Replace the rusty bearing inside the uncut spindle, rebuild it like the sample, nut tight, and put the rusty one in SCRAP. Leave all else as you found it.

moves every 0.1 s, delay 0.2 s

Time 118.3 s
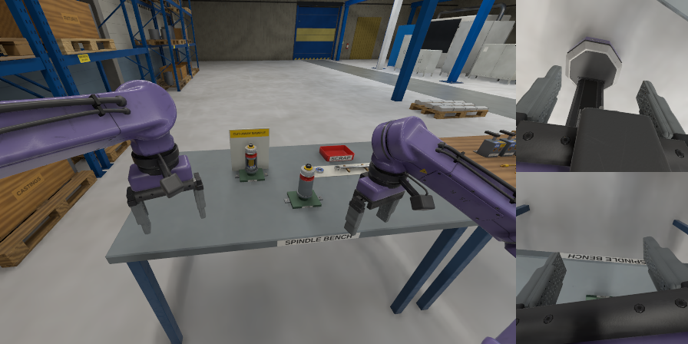C533 R566594339500600500408500460094e621576287 L459578325500600500592500540094e432519246 E477532

hold
R500497500 L500497500
R500490500e500491500 L500490500e500491500
R500481500e500482500 L500481500e500482500
R500475500e500474500 L500475499e500474500
R499475499e500473499 L500476499e500473500
R499482499e500480499 L499482499e500480500
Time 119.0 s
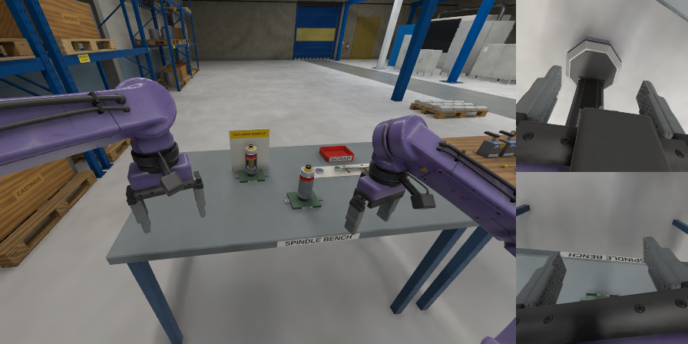C533 R566594339500600500408500460094e621576287 L459577325500600500592500540094e432519246 E477532

hold
hold
hold
hold
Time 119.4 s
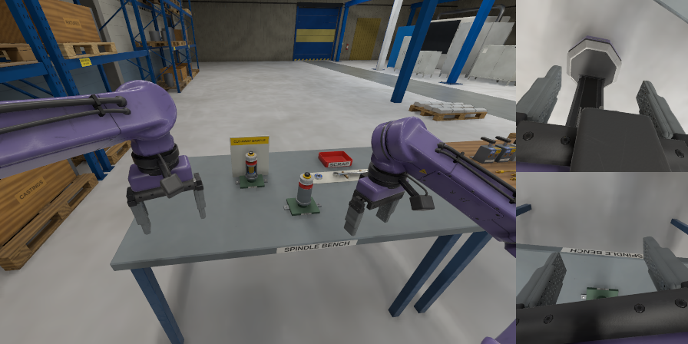C533 R566594339500600500408500460094e621576288 L459578325500600500592500540094e432519246 E477532

R500499500
hold
L500500500 B500500498
B500500491
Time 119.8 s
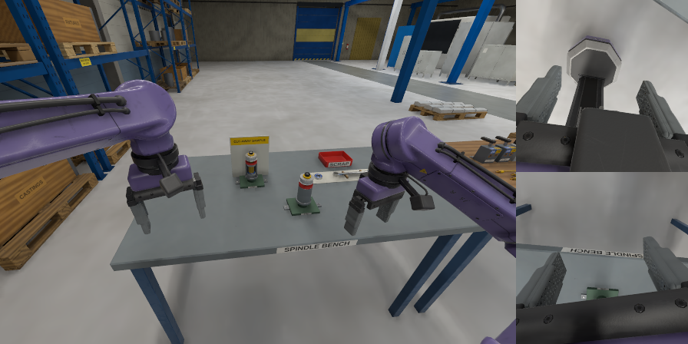C533 R566594339500600500408500460094e621576287 L459578325500600500592500540094e432519246 E477532

B500500481
R501500499 L501500500 B500500468
R502500499 B500500458
B500500447
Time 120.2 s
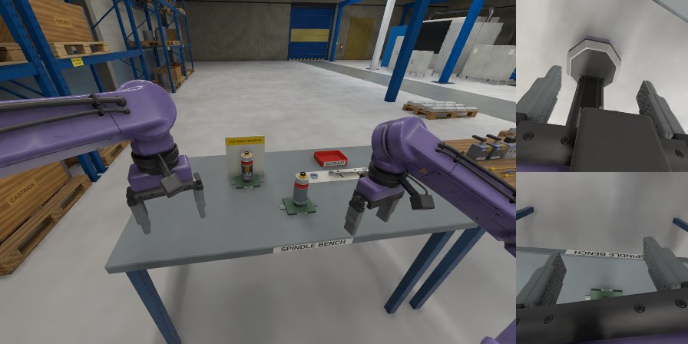C533 R566594339500600500408500460094e621576289 L459578325500600500592500540094e433519245 E477532

L502499500 B500500439
R501500499 B500500431
B500500425
L501500500 B500500419
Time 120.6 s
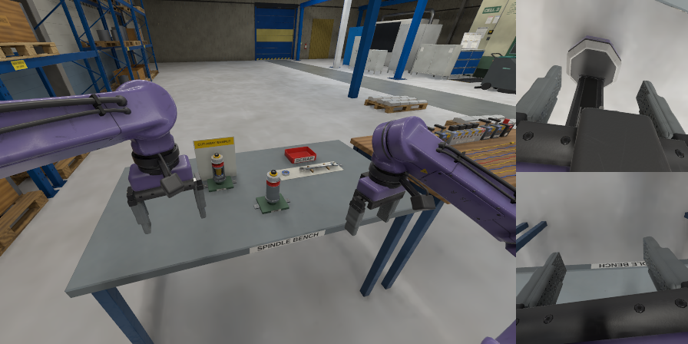C533 R566594339500600500408500460094e620576290 L459578326500600500592500540094e432519244 E477532

B500500415
R501499500 B500500413
B500500413
B500500414
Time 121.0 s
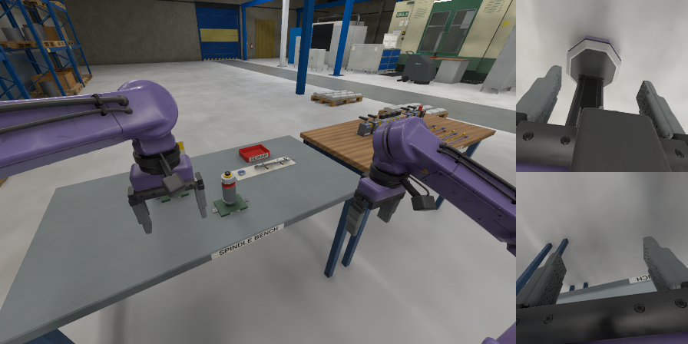C533 R567594339500600500408500460094e619576290 L460578326500600500592500540094e432519244 E477532

B500500417
B500500421
B500500427
R499500499 B500500433
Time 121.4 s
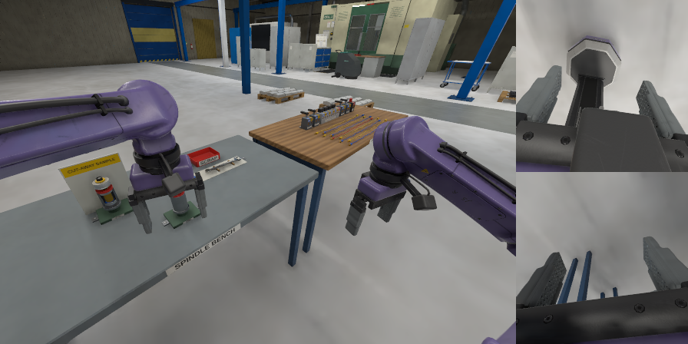C533 R567594339500600500408500460094e620576290 L460578326500600500592500540094e432519244 E477532

L499500499 B500500442
B500500451
R499500500 B500500461
L498500499 B500500472
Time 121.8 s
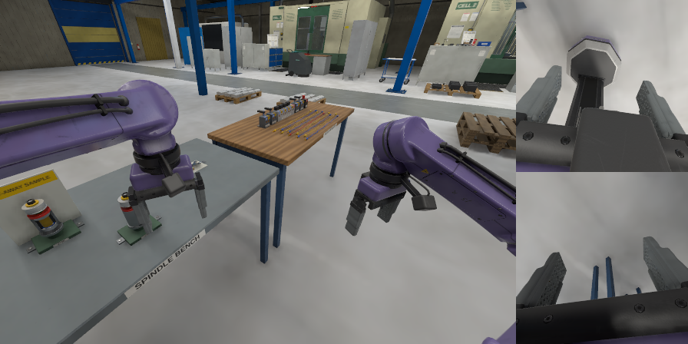C533 R567594339500600500408500460094e620576289 L460578326500600500592500540094e432519245 E477532

R498500501 B500500484
B501500494
L498500500 B507500499
R498499500 B515500500
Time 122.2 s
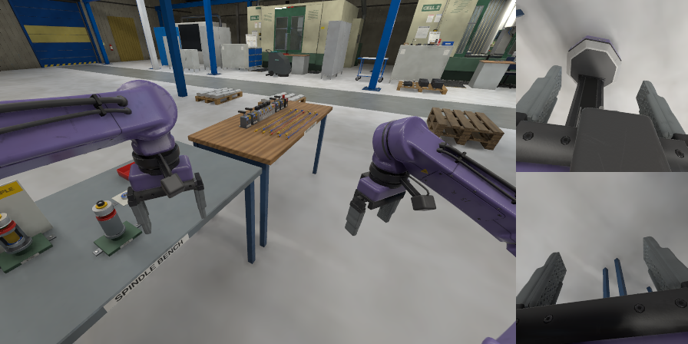C533 R566594339500600500408500460094e621576287 L459578325500600500592500540094e432519246 E477532

B526500500
B535500500
B545500500
B552500500
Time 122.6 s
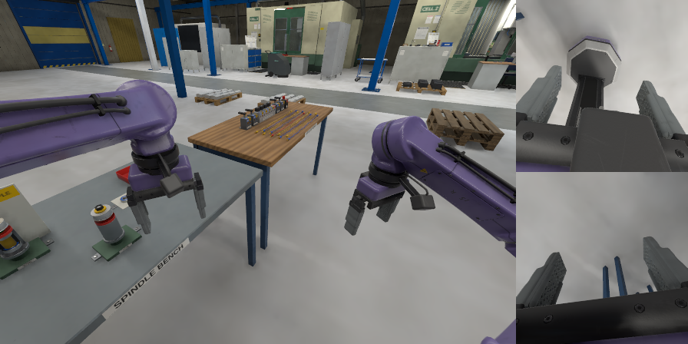C533 R566594339500600500408500460094e622576287 L459577326500600501592500540094e433519245 E477532

B559500500
B564500500
B570500500
B573500499
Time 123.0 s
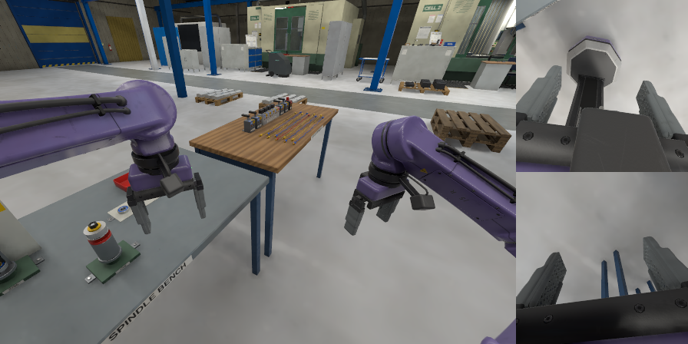C533 R566594339500600500408500460094e623576285 L459578326500600500592500540094e434519243 E477532

B576500499
B576500499
B576500499
B574500499
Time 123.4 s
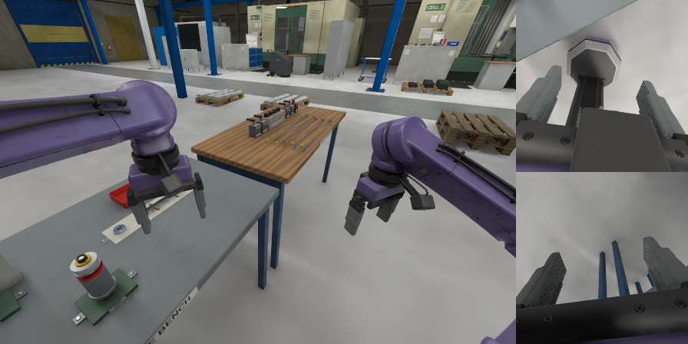C533 R566594339500600500408500460094e623576284 L459578325500600500592500540094e434519242 E477532

B571500499
B567500500
B561500500
B555500500
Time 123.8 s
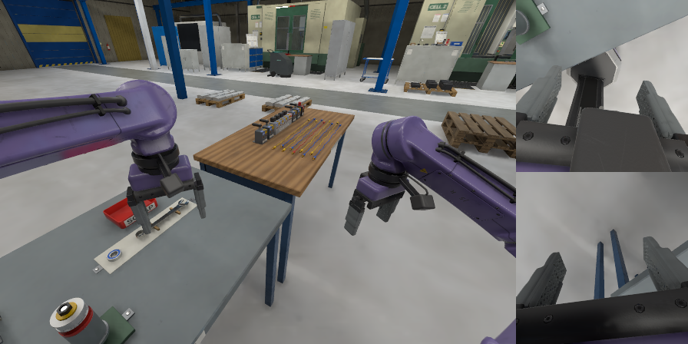C533 R566594339500600500408500460094e623576284 L459578325500600500592500540094e434519242 E477532

B547500500
B539500500
B530500500
B520500499
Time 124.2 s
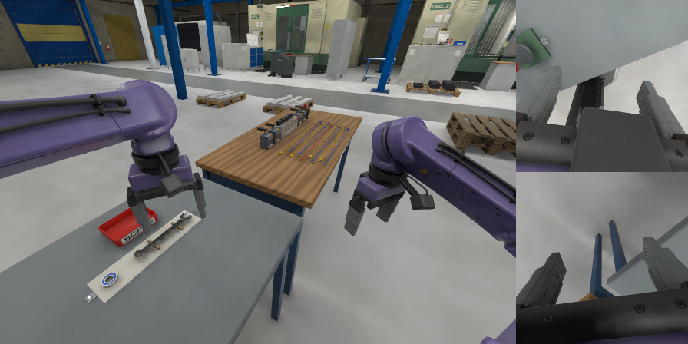C533 R566594339500600499408500460094e622576285 L459578325500600500592500540094e434519243 E477532

B510500500
B503500504
B500500515
B499500529
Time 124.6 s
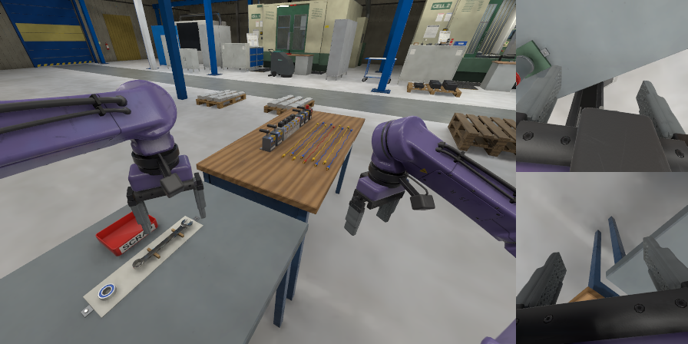C533 R566594339500600499408500460094e622576286 L459578325500600500592500540094e433519245 E477532

R498500501 L498500500 B499500545
L496501501 B500500557
R497500501 B501500567
L498500499 B500500574
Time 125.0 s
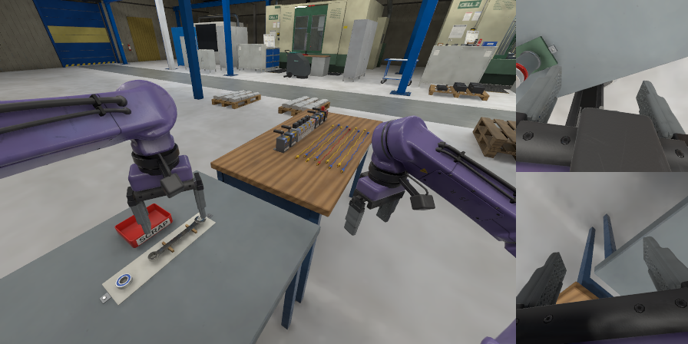C533 R566594339500600500408500460094e622576285 L459578325500600500592500540094e433519247 E477532

B500500579
B500500582
B500500582
R499500500 L499500500 B500500579
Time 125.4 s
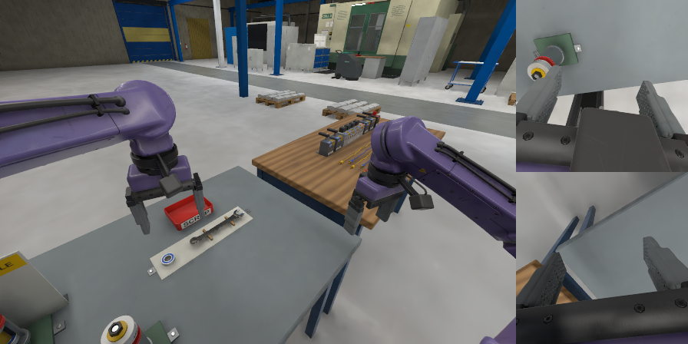C533 R566594339500600500408500460094e623576284 L459578325500600500592500540094e433519248 E477532

B500500573
B500500564
B500500553
B500500541
